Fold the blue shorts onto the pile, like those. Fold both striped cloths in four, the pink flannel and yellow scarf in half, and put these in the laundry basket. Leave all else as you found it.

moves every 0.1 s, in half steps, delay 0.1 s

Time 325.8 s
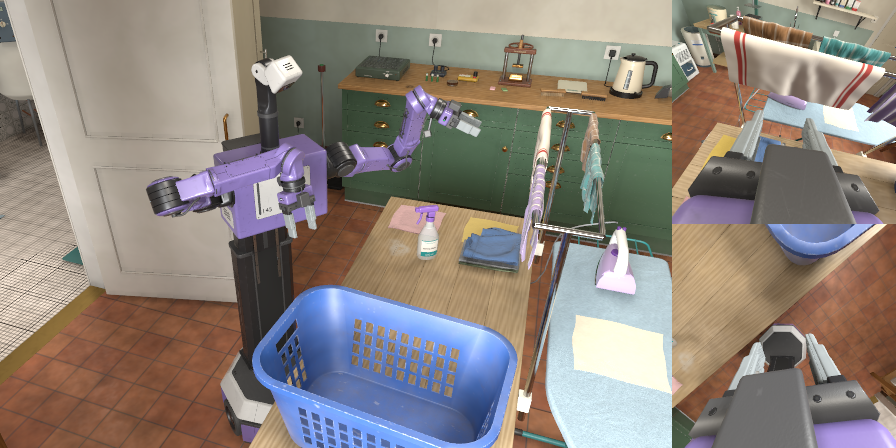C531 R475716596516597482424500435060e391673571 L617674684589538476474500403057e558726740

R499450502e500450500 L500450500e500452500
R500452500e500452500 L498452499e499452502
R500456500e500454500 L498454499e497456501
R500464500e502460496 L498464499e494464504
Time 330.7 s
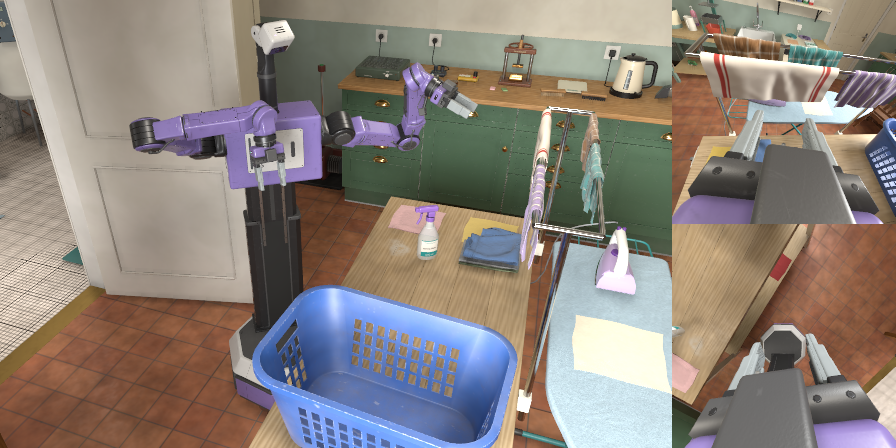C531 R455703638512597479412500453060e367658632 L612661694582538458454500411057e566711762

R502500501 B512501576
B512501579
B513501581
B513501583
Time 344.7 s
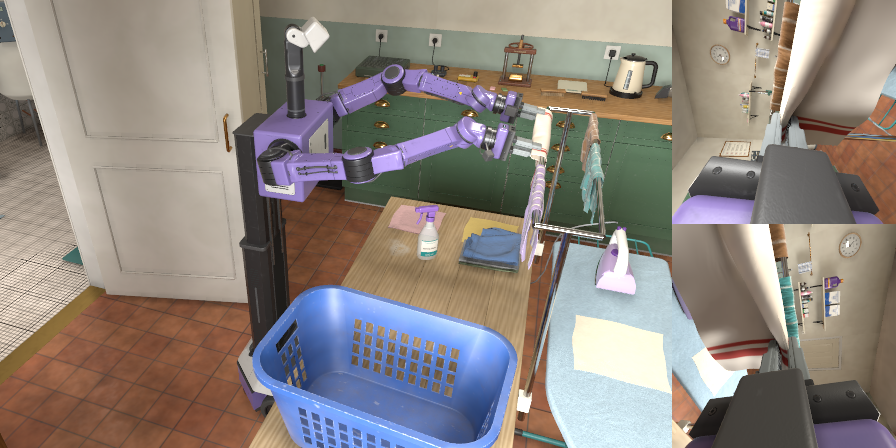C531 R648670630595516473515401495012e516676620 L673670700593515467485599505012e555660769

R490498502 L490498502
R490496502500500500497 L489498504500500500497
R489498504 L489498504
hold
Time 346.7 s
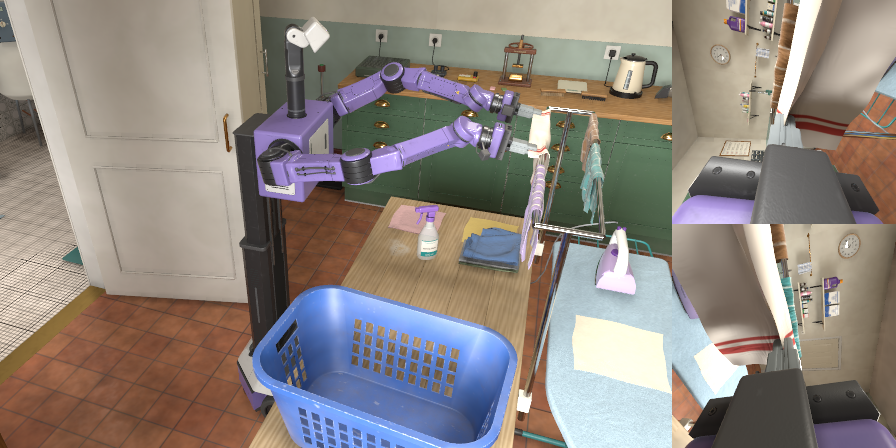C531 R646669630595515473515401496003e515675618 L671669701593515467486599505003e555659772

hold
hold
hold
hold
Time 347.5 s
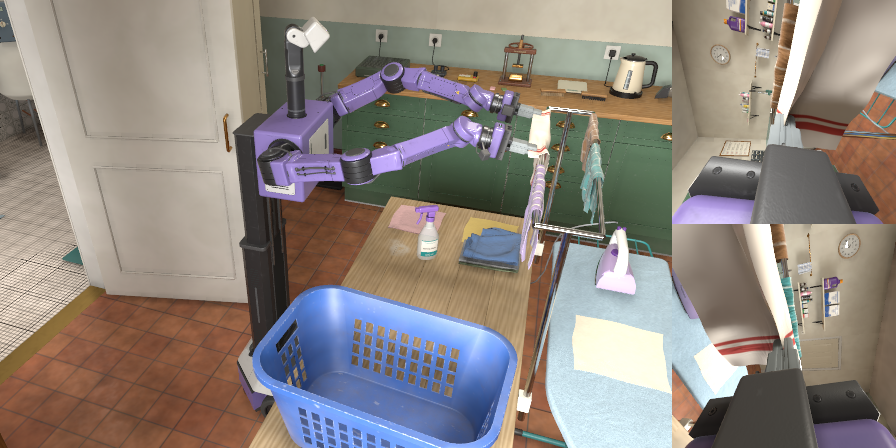C531 R646669630595515473515401496003e515675618 L671669701593515467486599505003e555659772

hold
hold
hold
hold
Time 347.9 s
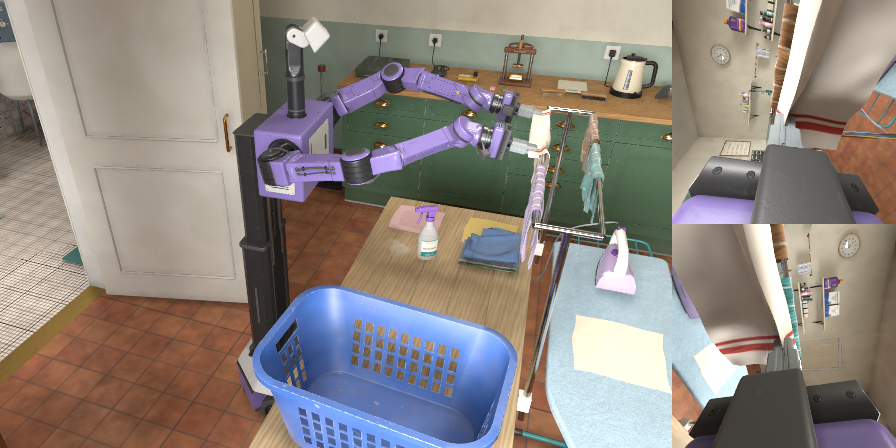C531 R646669630595515473515401496003e515675618 L671669701593515467486599505003e555659772

hold
hold
hold
R492486503501500503507 L492486503501500503507
R484472506500500504500 L484472506502500505500
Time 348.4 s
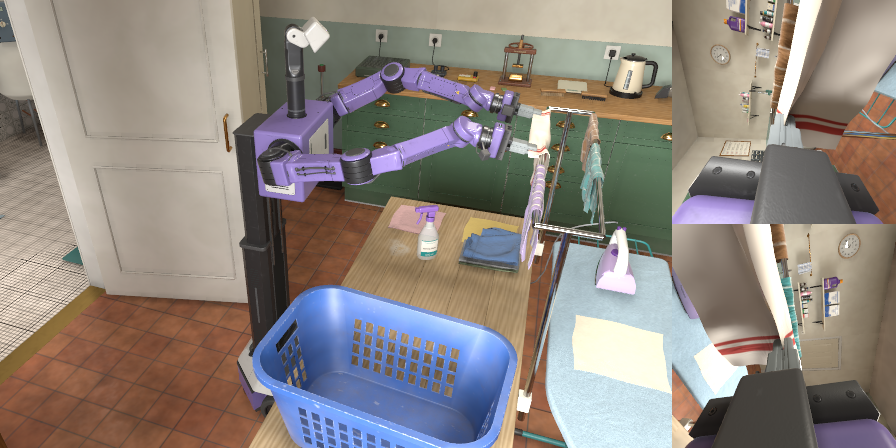C531 R645669630595516473515401495002e515675618 L671669701593516467485599505003e554659772

R477456507502502505500 L476458509502500505500
R470448508502502505500 L471452511502500505500
R466442511503502508500e494478499 L466444511503500508500
R466436513502502510500 L466436513504500511500
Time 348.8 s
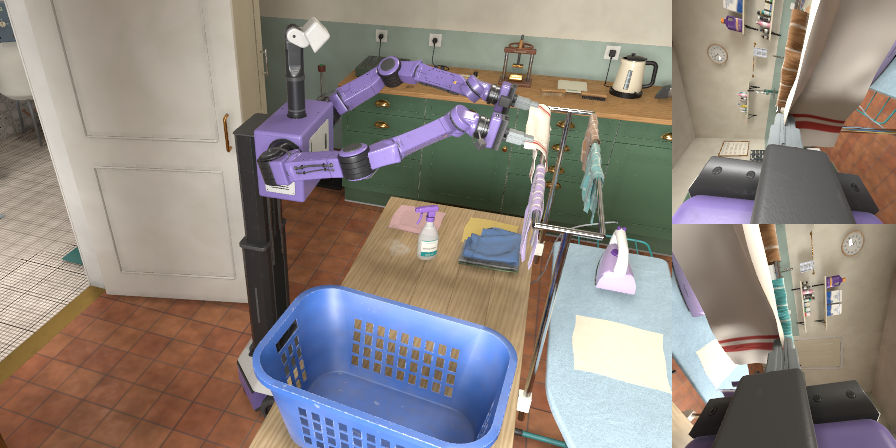C531 R640660632594520472519402494002e513670617 L666660703592520467481598506003e551652774

R463432514503504512500 L462432511504500511500e479472517
R460428515503504512500 L461430513506500511500
R456436515505504513500 L456436515505500513500
R453446516505504513500 L453444516504500515500
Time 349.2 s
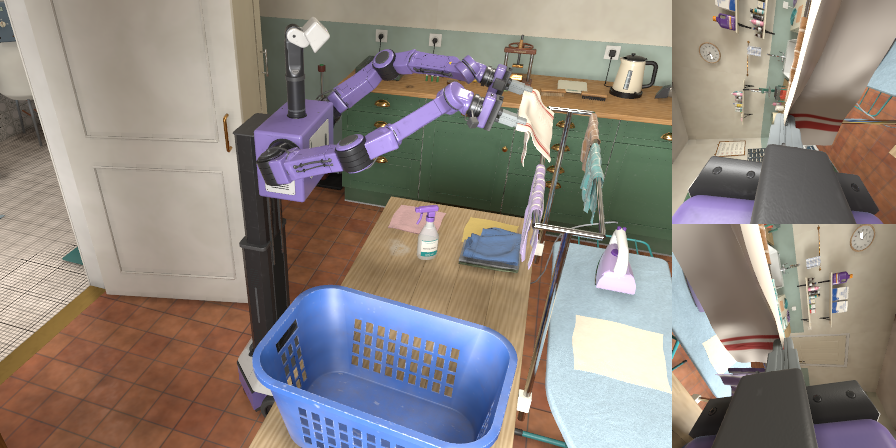C531 R633648634592528471527404491002e512664619 L659648705591528468474596509003e546647777

R450458512504504515500 L448458511504500515500
R449466510504504515500 L449466510506500516500
R451476506504504515500e488482497 L451476506507500514500
R455482506505504513500 L455484506505500513500
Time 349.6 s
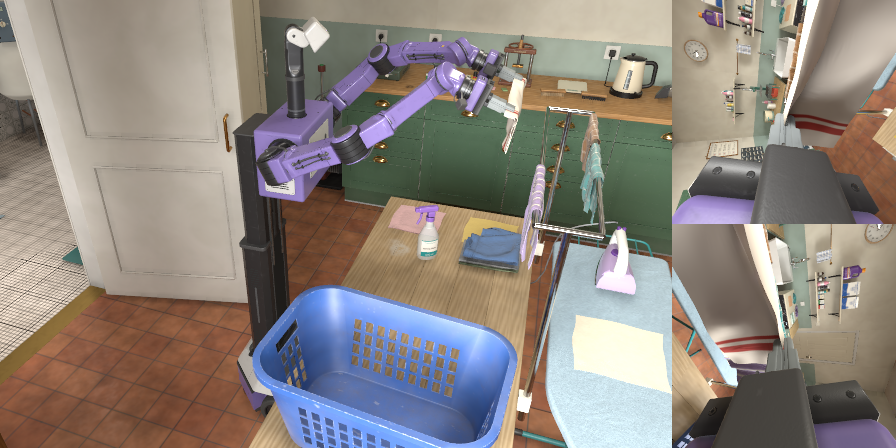C531 R624641637588537470535407488002e509658619 L649641707587537469465593513003e542643780

R471490502 L471492502
R487496500
L498500499
hold
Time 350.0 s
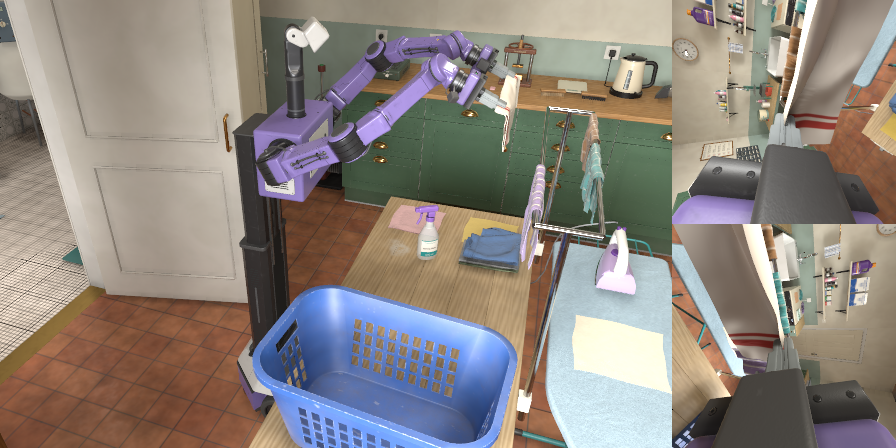C531 R620639637586540469538409486002e508657618 L645640708586540469462591513003e541642781

L502500501
hold
hold
R499500502 L497498501
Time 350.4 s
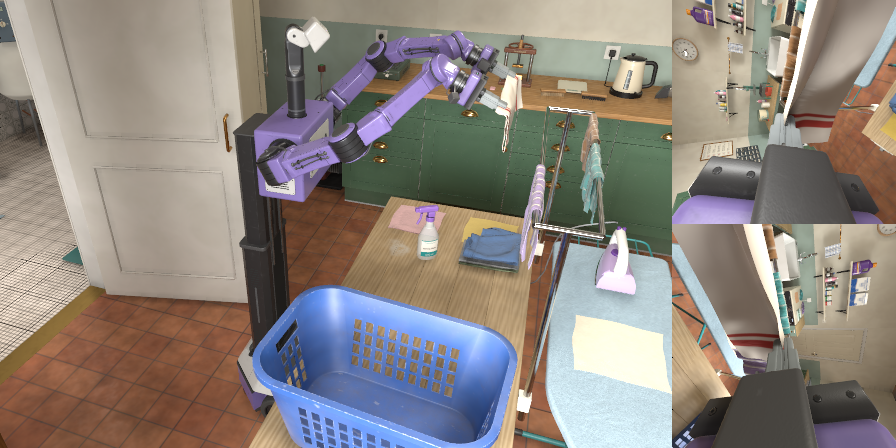C531 R620640637586541469538409486002e508657618 L646640708586540469462591513003e541642781

hold
hold
hold
R499500502
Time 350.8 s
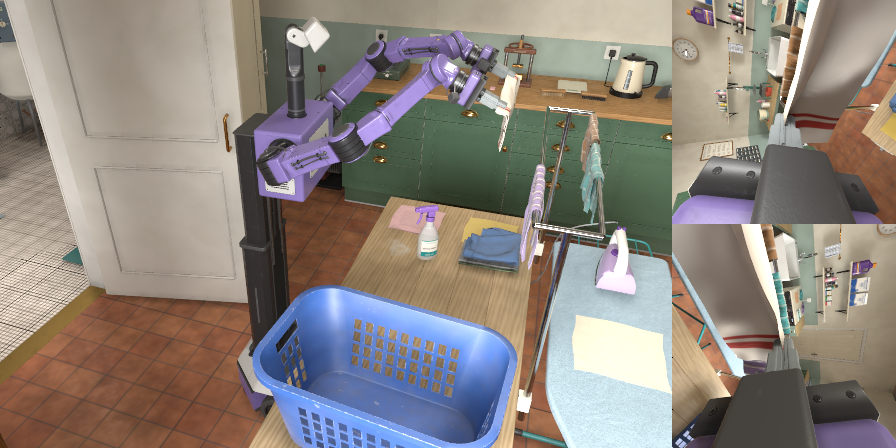C531 R620640637586540469538409486002e508657619 L646640708586540469462591513003e541642781

hold
hold
hold
hold
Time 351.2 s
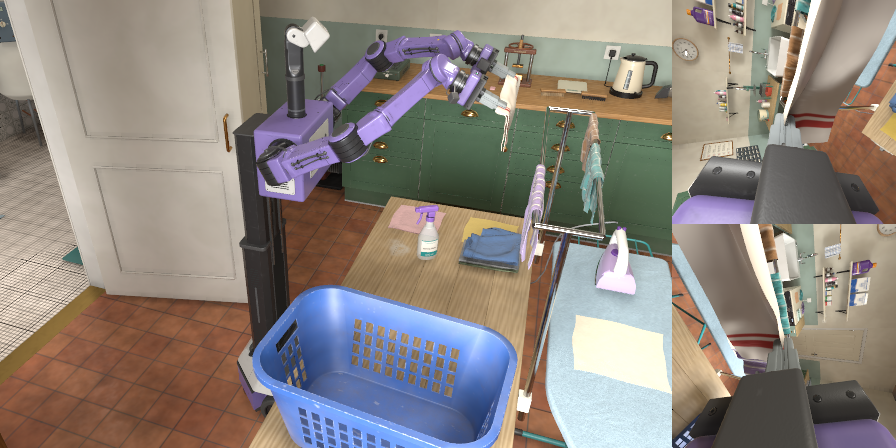C531 R620640637586540469538409486002e508657619 L646640708586540469462591513003e541642781

hold
hold
hold
hold
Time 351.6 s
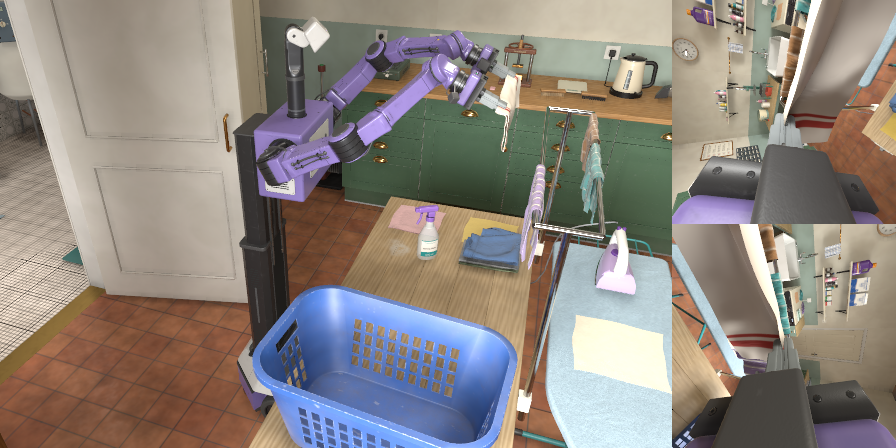C531 R620640637586540469538409486002e508657619 L646640708586540469462591513003e541642781

hold
hold
hold
hold
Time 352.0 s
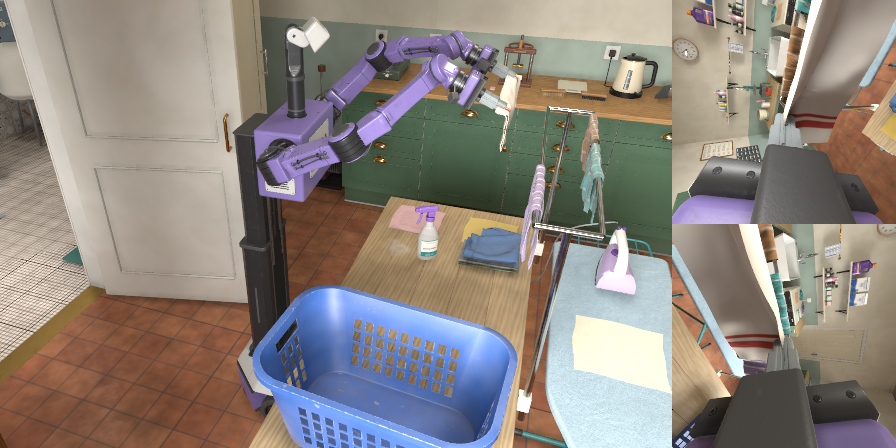C531 R620640637586540469538409486002e508657619 L646640708586540469462591513003e541642781

hold
hold
hold
hold
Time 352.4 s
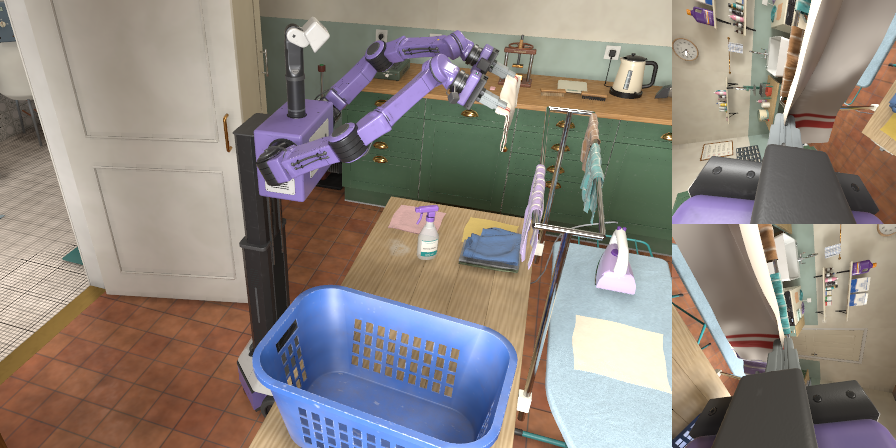C531 R620640637586540469538409486002e508657619 L646640708586540469462591513003e541642781

hold
hold
hold
hold
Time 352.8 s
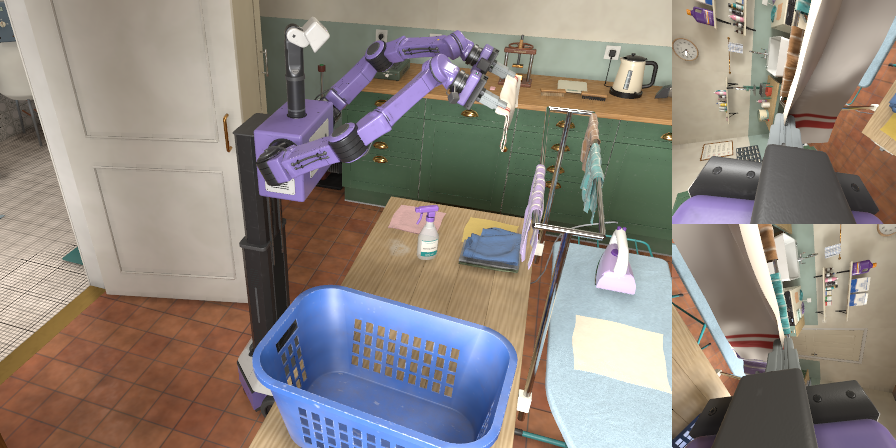C531 R620640637586540469538409486002e508657619 L646640708586540469462591513003e541642781

hold
hold
hold
hold
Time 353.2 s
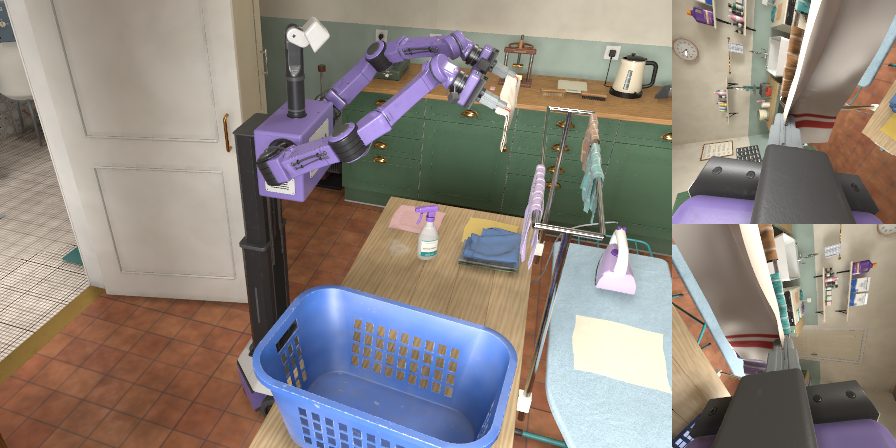C531 R620640637586540469538409486002e508657619 L646640708586540469462591513003e541642781

hold
hold
hold
R488520474503500503500 L489520477503500503500
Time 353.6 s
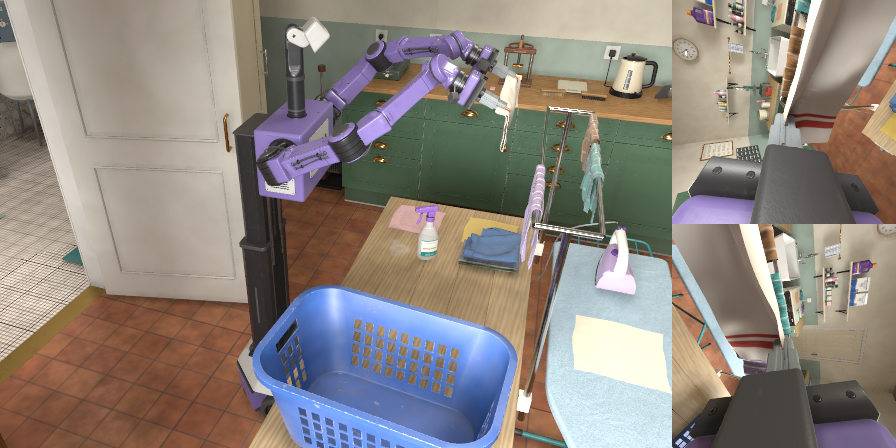C531 R620640637586540469538409486002e508657619 L646640708586540469462591513003e541642781

R477540450503500508500 L479540451503500508500e504500478
R471556429504500511500 L470554431504500511500e506500468
R470558422504500511500 L470558422504500511500
R471562425504500511500e469536439 L469560424504500511500
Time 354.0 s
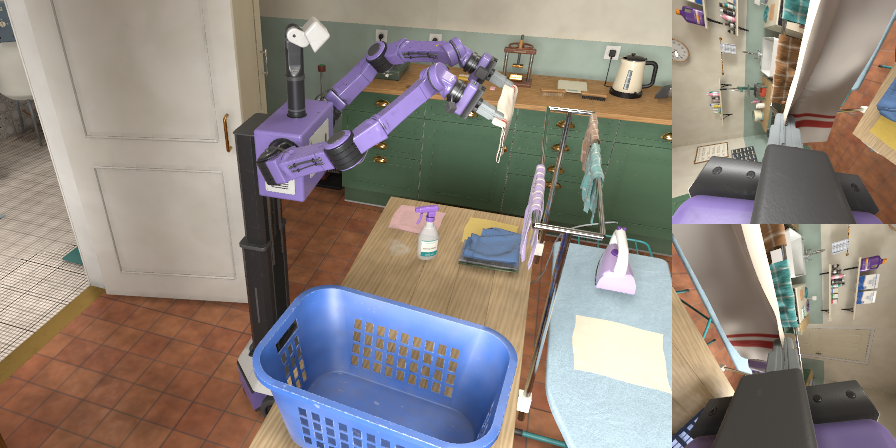C531 R616647629584545470542410485002e505660611 L642647699584545470458589515003e541641778

R470564431504500511500e467536443 L470564431504500511500
R469566433504500511500e465534447 L468566435504500511500
R467568432503500512500e462534449 L469570433504500511500
R467574428503500512500e461536451 L466574429504500511500
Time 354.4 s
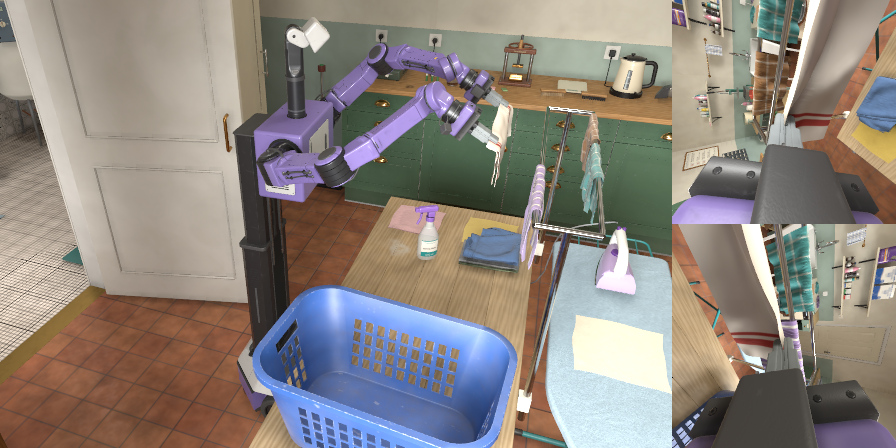C531 R610661614581552471549414483002e497668598 L636661685581552472451585517003e542641767

R468578426505500513500e459538455 L466578425504500511500
R468584426506500511500e454536457 L466582425503502512500
R467586428504500511500e455540459 L467586428503502512500
R465588427504500511500 L465588429504500511500
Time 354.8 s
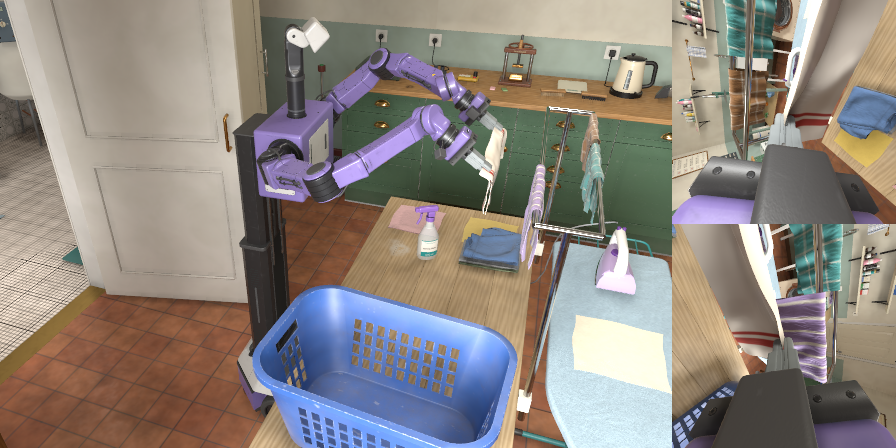C531 R604676600577558473555419480002e488676589 L629676670576559473445581520003e544644757

R464592426504502511500 L464592426504500511500
R463596423503500512500 L463596423504500511500e505534432
R463598423504500511500 L463598423504500511500e505542432
R464600426504500511500 L464600426504500511500e504548434
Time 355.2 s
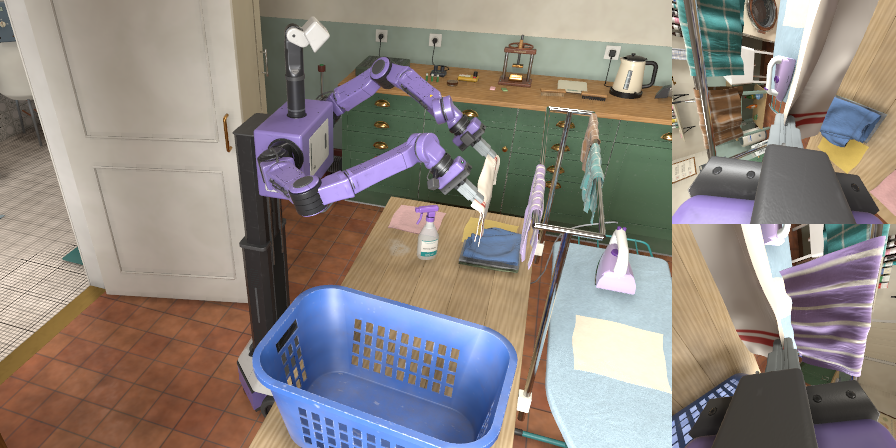C531 R597694586572564474560423479002e479682583 L623694656572564475439577522003e544649744

R466602431504500511500 L466600431504500511500
R468600441503500512500 L467600438502500510500
R470600446504500511500 L468600446502500510500
R473600454504500511500e476530491 L473600454502502510500
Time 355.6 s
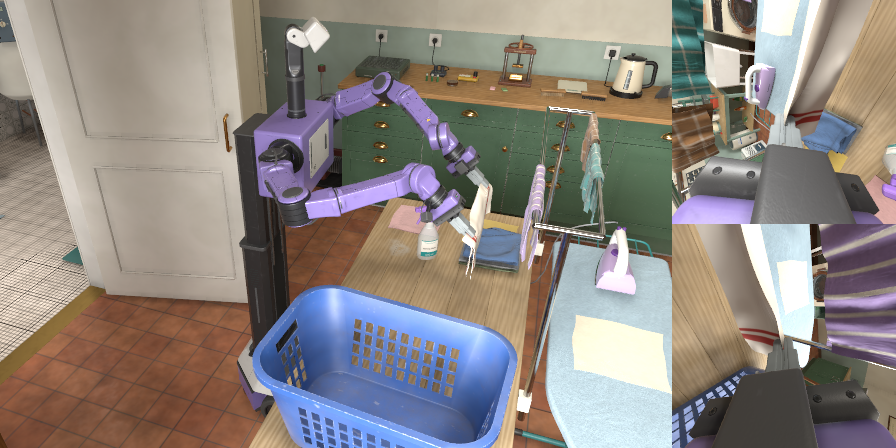C531 R591713574568569476565428477002e471688580 L616713644568570476434572523003e544659732

R475600460504500511500 L476600462502502510500
R478598470502500510500 L478598470503500508500e501558465
R480596476503500508500 L480596477503500508500e502560466
R482596483503500508500 L482596483503500508500
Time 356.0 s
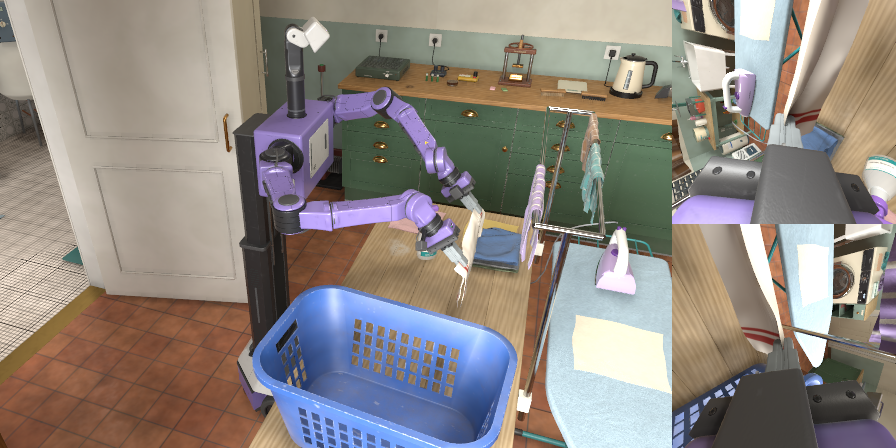C531 R587732567564574477570433475002e468693579 L612732638563574477430567525003e544670725

R481594485503500508500 L483594485503500508500
R484592488 L483594485502500505500
R484594488502500505500 L485592489502500505500
R485594493501500507500 L485592493502500505500e499568484
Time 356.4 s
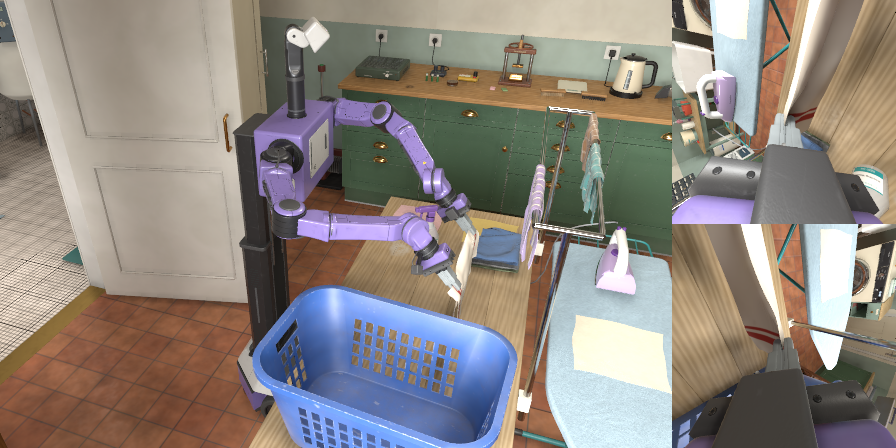C531 R584750564560577479572436474002e467696579 L609749635560577479428564526003e543681719

R488586497501500507500 L488586497502500505500e499568493
R491558500 L491560500
hold
R497504501
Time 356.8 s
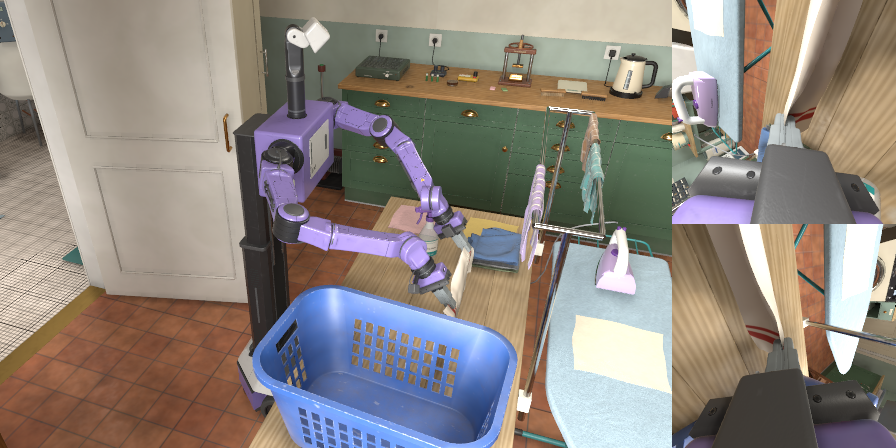C531 R582761564558579479574438474002e468699580 L608761634558579479426562526003e543690718

hold
hold
L502500501
hold
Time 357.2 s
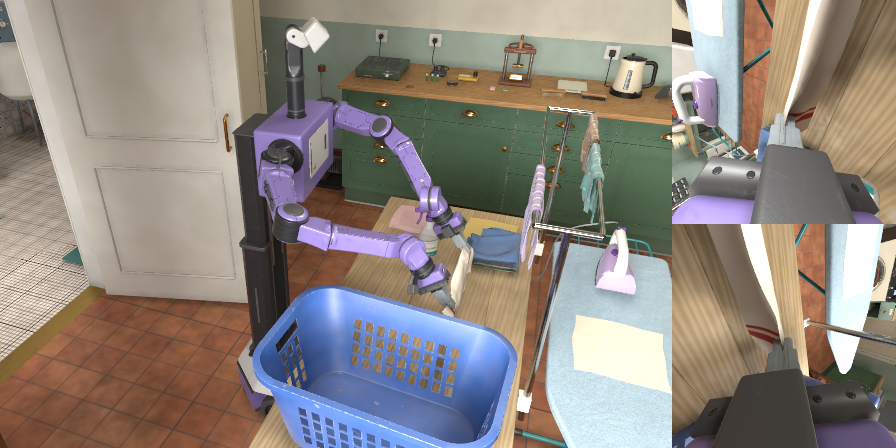C531 R582762564558579479574438474002e468699580 L607761634558578479426562526003e543690718

R502498501
R504498502
hold
hold
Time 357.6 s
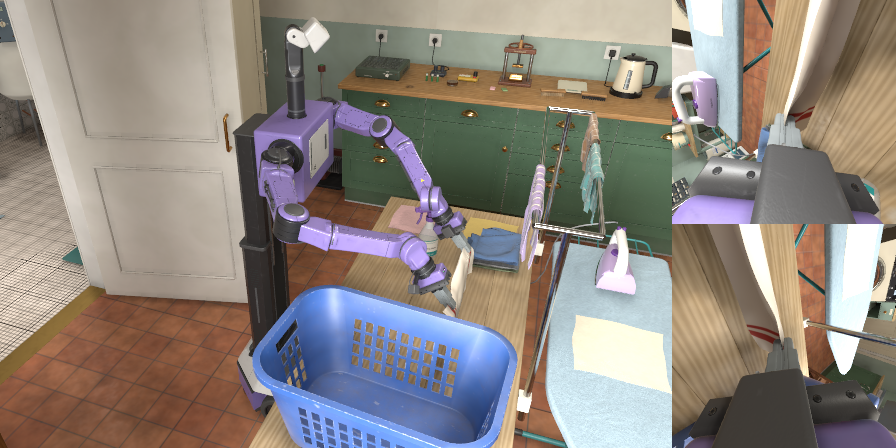C531 R582761564558579479574438474002e469699580 L607761634558578479426562526003e543690718

hold
hold
hold
hold
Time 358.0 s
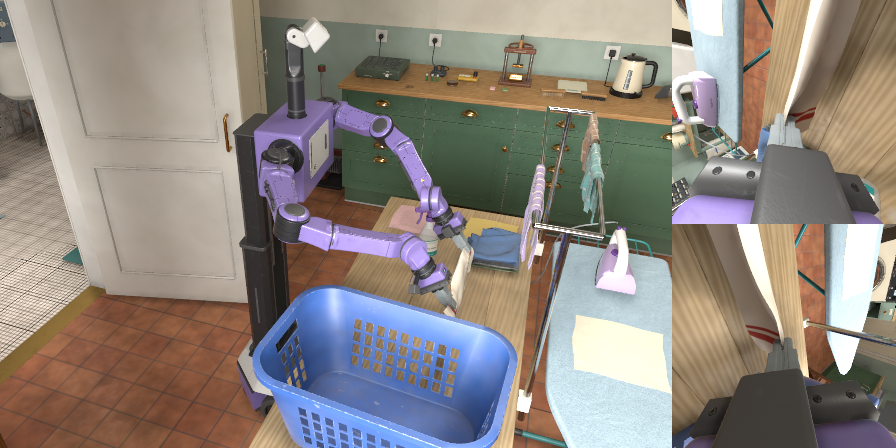C531 R582762564558579479574438474002e469699580 L607761634558578479426562526003e543690718

hold
hold
hold
hold
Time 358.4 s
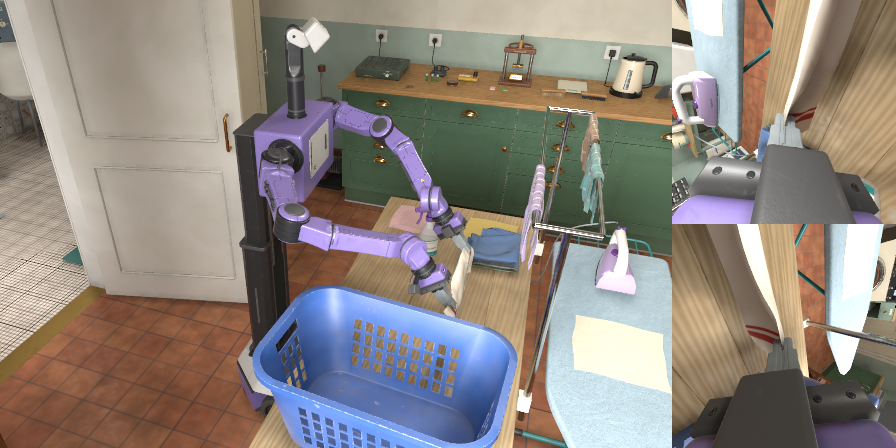C531 R582762564558579479574438474002e469699580 L607761634558578479426562526003e543690718

R498502499 L497502501
R489518504502500501500 L489518504501500503500
R477536507501500503500 L479536508
R468548512501500503500 L468550512500500504500e511508509
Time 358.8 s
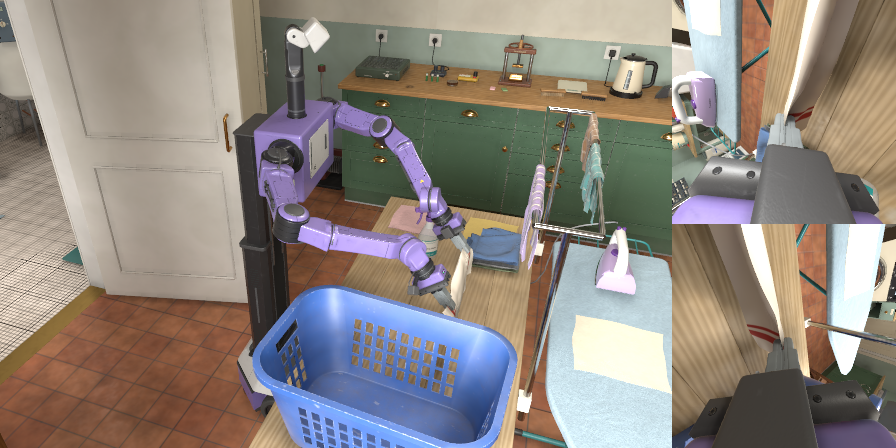C531 R581765564557579479575439474002e468700580 L606764635558579480425561526003e543690718

R462550516501500503500e475514497 L460550515501500503500e513510515
R452552518 L454552518501500503500e513506519
R444552521501500503500 L444552521501500503500e514508517
R437554522501500503500e476506495 L436554524501500503500e513506515
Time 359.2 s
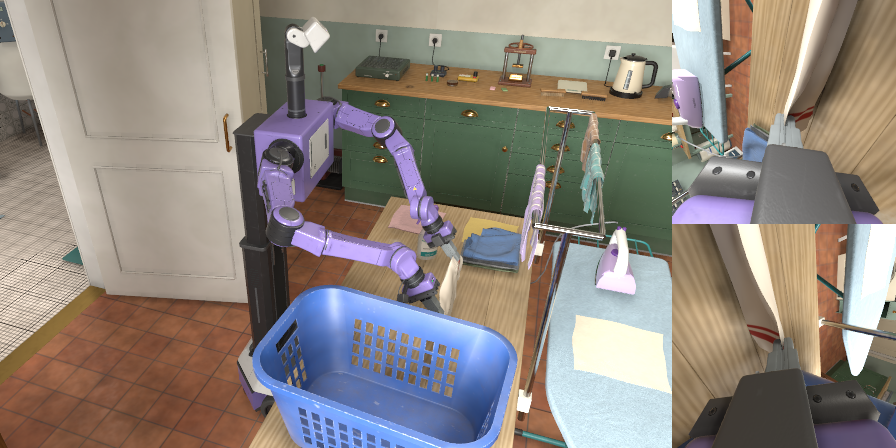C531 R574773567557580480575440473002e464701579 L599773638557580480425560527003e545692720

R433558526503500503500e460502497 L432556524503500503500e512512517
R428556526e457502498 L429558525503500503500e511516514
R426560527501500503500 L427558526e506518507
R426558527501500503500 L426556527501500503500e506520507
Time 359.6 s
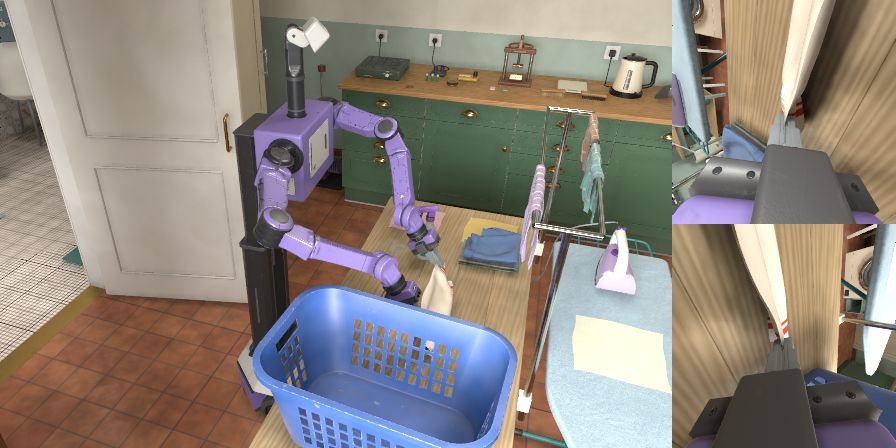C531 R561784572555581480576441472002e456702578 L586784642555581481424558527003e547694723

R428554526501500503500 L428554526e506528511
R431550525 L431552525e504530511
R435546523 L434548524
R439542523 L439542523e497520501
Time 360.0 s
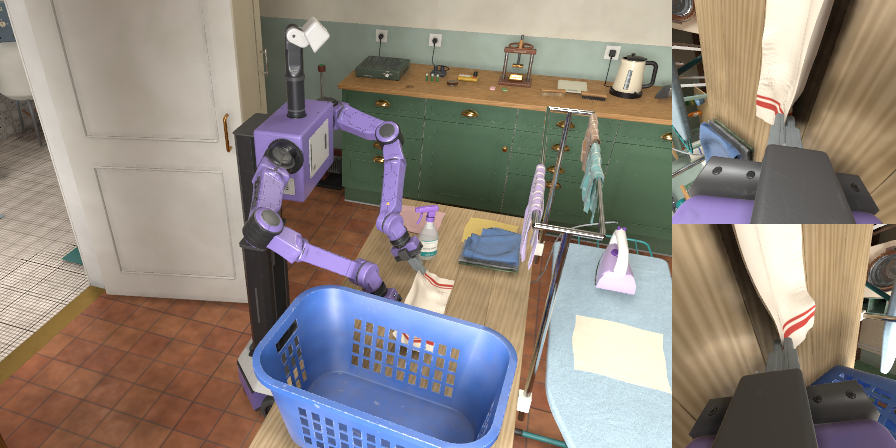C531 R546795577554582481577442472002e448702578 L571795647554582481423558527003e548699725

R442538522 L442536520e500530509
R447532520 L445530519e500532509
R452526518 L452526518
R470516513 L470516513
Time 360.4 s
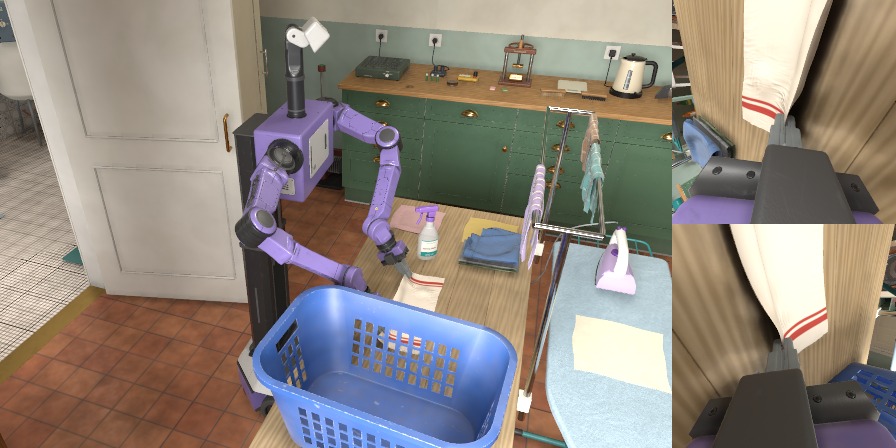C531 R536801580554582481577442472002e443702579 L561801651554582481423558527003e547704725

R484508506 L486508507
hold
hold
hold
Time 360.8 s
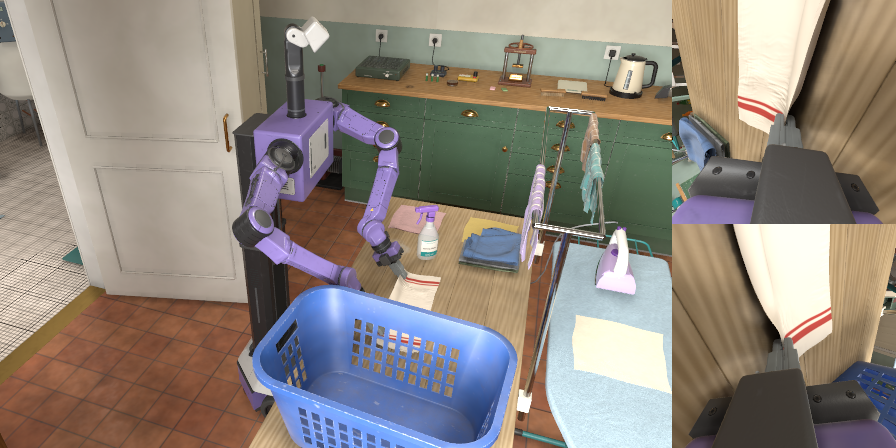C531 R534802581554582481577442472003e443702579 L559802652555581481423558528004e547704725

hold
R499498502500500500510 L500500500499500502510
R499498502500500500514 L497500501499500502514
R495496502 L497496501
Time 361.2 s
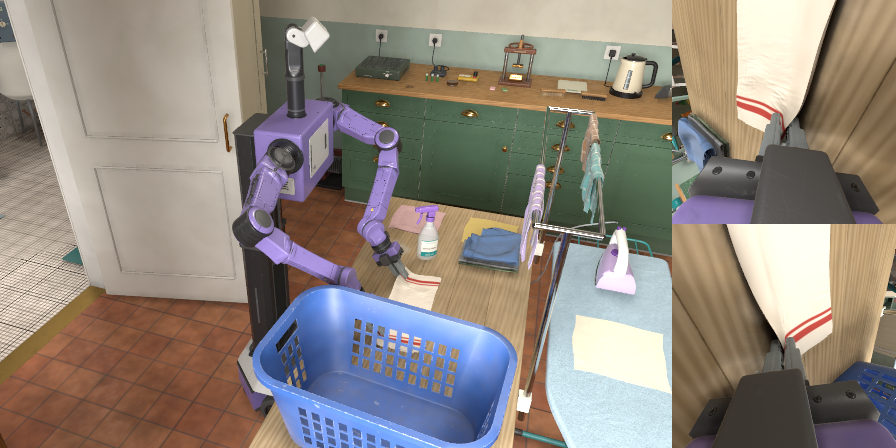C531 R534802581554582481577442472017e443702579 L559802652554582481423558527018e547704725

R493494501500500500509 L494494504500500500508
R489492504 L491492505
R487490505 L487490505500500500503
R476480509 L477480507
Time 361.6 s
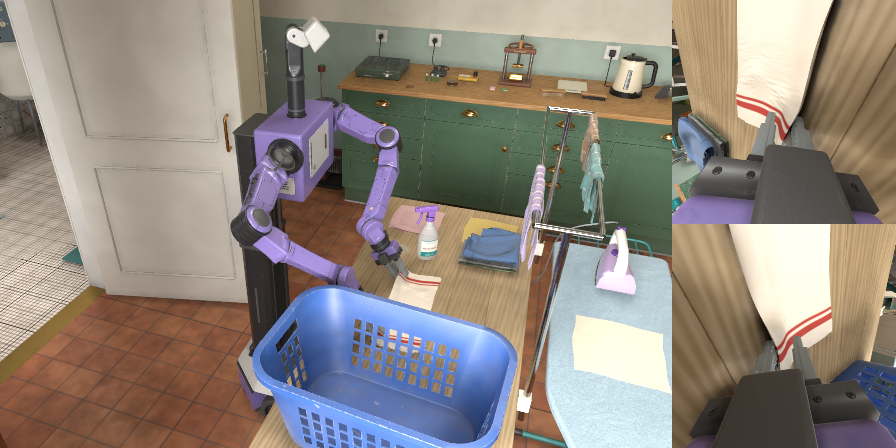C531 R532801582554582481577442472026e441700579 L557800652554582480423558527029e548703726

R465468515501500498505 L468470512499500497500
R460456515501504498500 L460456515e507472503
R467452514503508499505 L459446517500500496500e508466506
R484454510507516503500 L466436517500500496500e508458506
